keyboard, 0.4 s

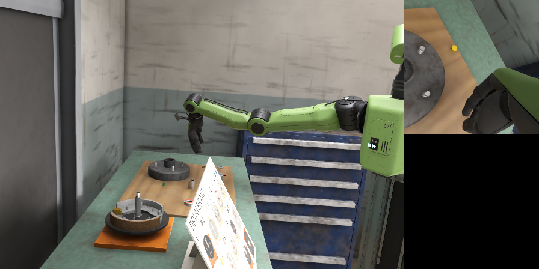R 11 443 1625, 34 91 -22, -20 30 93, 3, tips 15 38 124, 24 56 125, 6 56 125, -10 40 66. Base. Camera 1380, 1 22 97, 100 -6 0

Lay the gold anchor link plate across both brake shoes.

> f29
